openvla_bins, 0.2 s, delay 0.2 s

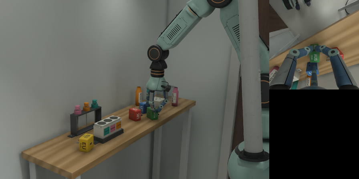R 95 86 1357, -2 97 25, -100 -4 5, 50, tips 0 -12 147, 10 5 147, -66 38 147. Camera 480, 3 -97 -25

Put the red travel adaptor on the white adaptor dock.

113 120 130 140 153 127 90 128 128 128 128 129 128 128 128 128
